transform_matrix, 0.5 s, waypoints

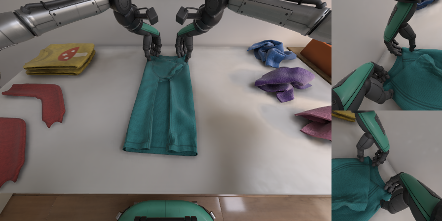R 722 -75 818, -1 -1 -100, 87 48 -1, 30, tips 15 25 125, 21 69 125, 4 70 126, -13 69 122, -27 72 109. L 728 53 817, 0 -1 -100, -82 57 -1, 29, tips 14 -25 124, 21 -69 125, 4 -69 125, -12 -70 121, -27 -72 109. Base. Head 0 32. Camera 245 0 1084, 59 0 -81, 0 -100 0
right matrix: -0.485 0.874 -0.008 0.722 0.874 0.485 -0.010 -0.075 -0.005 -0.011 -1.000 0.818; gripper: 0.030; thumb: 0.015 0.025 0.125; index: 0.021 0.069 0.125; middle: 0.004 0.070 0.126; ring: -0.013 0.069 0.122; little: -0.027 0.072 0.109
left matrix: -0.567 -0.824 0.003 0.728 -0.824 0.567 -0.006 0.053 0.003 -0.006 -1.000 0.817; gripper: 0.029; thumb: 0.014 -0.025 0.124; index: 0.021 -0.069 0.125; middle: 0.004 -0.069 0.125; ring: -0.012 -0.070 0.121; little: -0.027 -0.072 0.109
base: 0.000 0.000 0.000
head: -0.001 0.559

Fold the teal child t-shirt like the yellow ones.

right matrix: -0.485 0.874 -0.007 0.718 0.874 0.485 -0.010 -0.079 -0.005 -0.011 -1.000 0.813; gripper: 0.010; thumb: 0.015 0.036 0.124; index: 0.021 0.060 0.125; middle: 0.004 0.058 0.126; ring: -0.013 0.058 0.122; little: -0.027 0.064 0.109
left matrix: -0.567 -0.824 0.002 0.724 -0.824 0.567 -0.007 0.057 0.005 -0.005 -1.000 0.813; gripper: 0.014; thumb: 0.015 -0.031 0.124; index: 0.021 -0.060 0.125; middle: 0.004 -0.059 0.126; ring: -0.012 -0.060 0.121; little: -0.028 -0.062 0.109
